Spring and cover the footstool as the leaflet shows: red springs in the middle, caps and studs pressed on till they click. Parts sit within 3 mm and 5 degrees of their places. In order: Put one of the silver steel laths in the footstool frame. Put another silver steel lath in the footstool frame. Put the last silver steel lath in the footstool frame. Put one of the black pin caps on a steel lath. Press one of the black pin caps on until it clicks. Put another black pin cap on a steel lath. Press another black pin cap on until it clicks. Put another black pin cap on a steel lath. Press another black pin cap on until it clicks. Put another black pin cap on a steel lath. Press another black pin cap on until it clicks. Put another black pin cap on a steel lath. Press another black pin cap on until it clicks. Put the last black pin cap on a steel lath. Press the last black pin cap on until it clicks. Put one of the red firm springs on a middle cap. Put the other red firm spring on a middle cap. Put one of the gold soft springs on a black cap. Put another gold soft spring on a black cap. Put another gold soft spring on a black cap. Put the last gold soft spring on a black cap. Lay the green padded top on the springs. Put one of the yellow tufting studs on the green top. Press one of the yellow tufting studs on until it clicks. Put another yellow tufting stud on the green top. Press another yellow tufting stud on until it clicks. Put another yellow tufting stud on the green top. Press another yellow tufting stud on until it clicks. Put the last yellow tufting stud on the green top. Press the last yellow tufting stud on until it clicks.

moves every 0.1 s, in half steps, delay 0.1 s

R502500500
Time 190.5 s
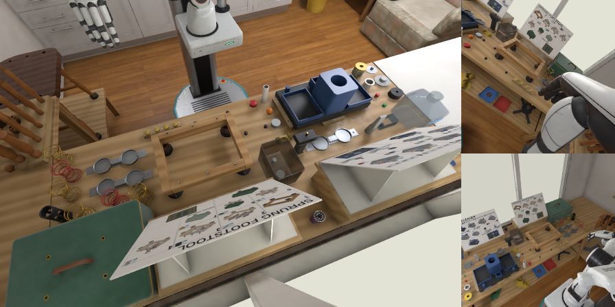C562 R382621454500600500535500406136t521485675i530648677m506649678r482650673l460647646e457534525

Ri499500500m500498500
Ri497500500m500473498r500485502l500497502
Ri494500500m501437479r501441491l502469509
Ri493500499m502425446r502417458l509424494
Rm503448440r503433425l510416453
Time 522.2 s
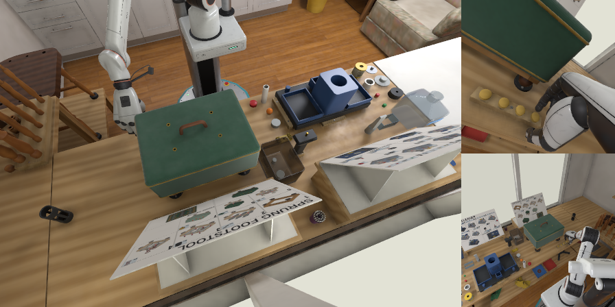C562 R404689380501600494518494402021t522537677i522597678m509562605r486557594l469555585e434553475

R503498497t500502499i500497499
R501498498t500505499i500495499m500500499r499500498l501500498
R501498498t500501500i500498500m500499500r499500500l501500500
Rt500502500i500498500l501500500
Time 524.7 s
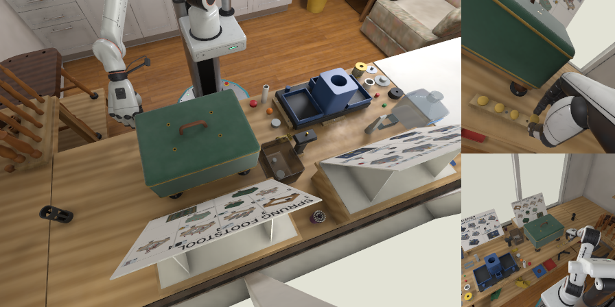C562 R403678382500600494518494402007t522546676i522586678m510564592r485560582l469559574e437549480

R502428506500502500500
R500412500502504499500
R502400499502504499500
R508398498
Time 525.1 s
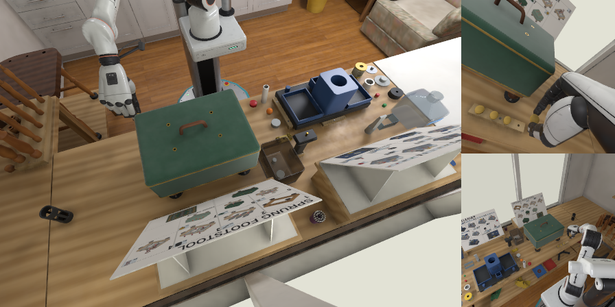C562 R403661383500600494515494401007t522546676i522586678m510564592r485560582l469559574e442544488

R512398492500502500500
R522402483502504499500
R535410477502504499500
R551424466
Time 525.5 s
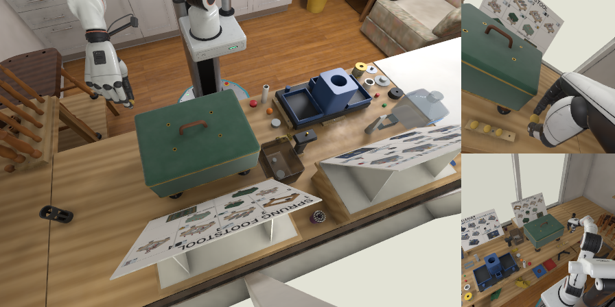C562 R407640380500600494513494401007t522546676i522586678m510564592r485560582l469559574e449539495

R564438456500502500500
R575464451500504500500
R582482446500504500500
R584498444500504500500
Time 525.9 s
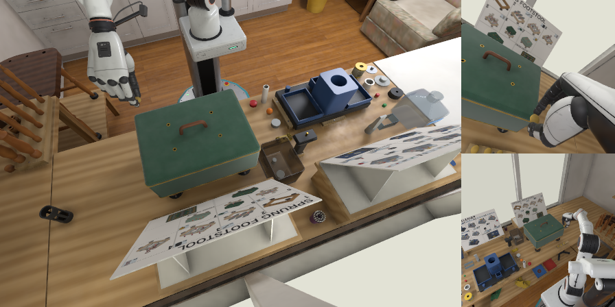C562 R419629372500600494510494401007t522546676i522586678m510564592r485560582l469559574e454538497

R582506445
R578510448498502499500
R570512454498504499500
R554514465
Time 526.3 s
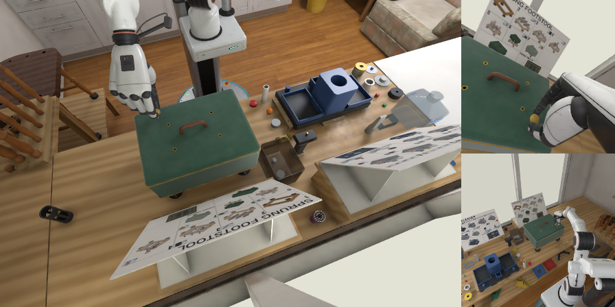C562 R439630358500600495508495400007t522546676i522586678m510564592r485560582l469559574e457540491

R539514476
R519508488
hold
R501498502
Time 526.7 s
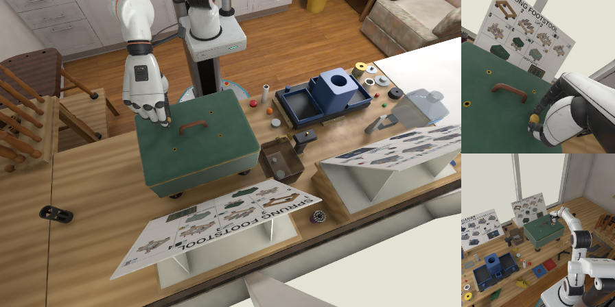C562 R446633353500600495507495400007t522546676i522586678m510564592r485560582l469559574e459541486

hold
R499500502498500501500
R497500505
R495502506
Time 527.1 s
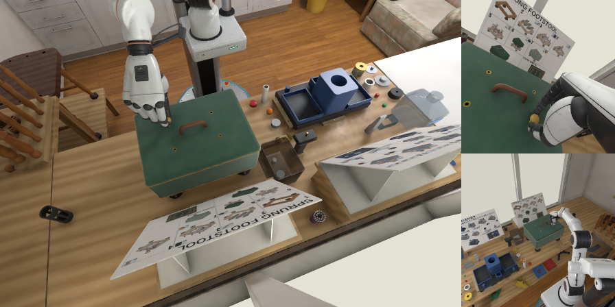C562 R446633353500600494507494400007t522546676i522586678m510564592r485560582l469559574e459541486

R497502503
R499504502
hold
R499504502
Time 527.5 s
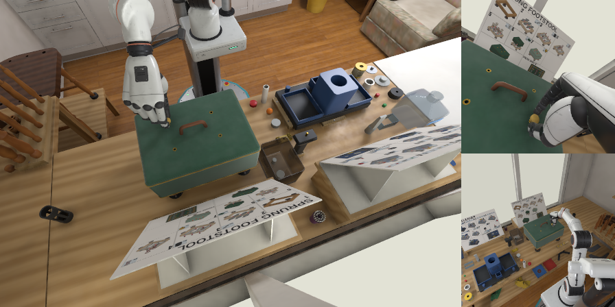C562 R446634354500600494507494400007t522546676i522586678m510564592r485560582l469559574e459541486

R499504502
R501504502
hold
hold
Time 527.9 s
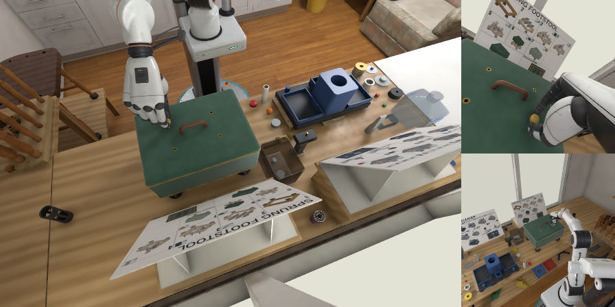C562 R446635353500600494507494400007t522546676i522586678m510564592r485560582l469559574e458541486

hold
hold
hold
R499498504
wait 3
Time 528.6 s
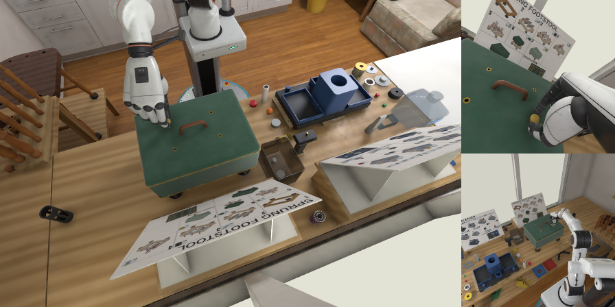C562 R445635354500600494507494400007t522547676i522586678m510564592r485560582l469559574e458541486

Rt501502500i500497500
Rt500499500i500499500
Ri500501500
Rt500498500i500502500
Rt500498500i500502500
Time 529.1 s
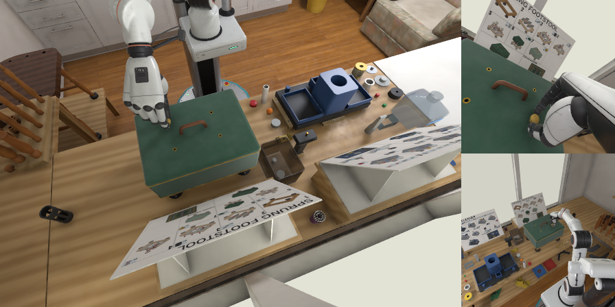C562 R445635354500600494507494400009t522545676i522587678m510564592r485560582l469559574e458541486

Rt500497500i500503500
Rt500491500i499508500m500500503r500498504l500499502
Rt500490500i499510500r500497505l500500504
Rm500497507r500499504l500499505
